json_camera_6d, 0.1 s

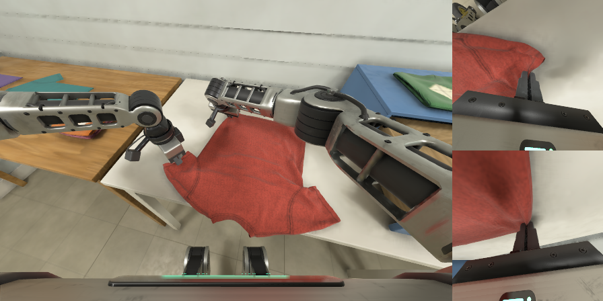R 18 -155 650, 21 9 97, -92 -31 23, 2. L -159 31 492, 6 58 82, -64 -61 47, 3. Base. Head 0 52. Camera 1216, 0 -62 -78
{"right": {"position": [0.018, -0.155, 0.650], "rotation": [-0.328, 0.945, -0.021, -0.921, -0.314, 0.231], "gripper": 0.002}, "left": {"position": [-0.159, 0.031, 0.492], "rotation": [-0.765, 0.550, -0.335, -0.642, -0.605, 0.470], "gripper": 0.003}, "base": [0.000, 0.000, 0.000], "head": [0.001, 0.900]}

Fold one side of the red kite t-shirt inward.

{"right": {"position": [0.020, -0.160, 0.643], "rotation": [-0.324, 0.946, -0.028, -0.927, -0.312, 0.209], "gripper": 0.002}, "left": {"position": [-0.153, 0.019, 0.474], "rotation": [-0.723, 0.584, -0.370, -0.690, -0.583, 0.429], "gripper": 0.002}, "base": [0.000, 0.000, 0.000], "head": [0.001, 0.900]}
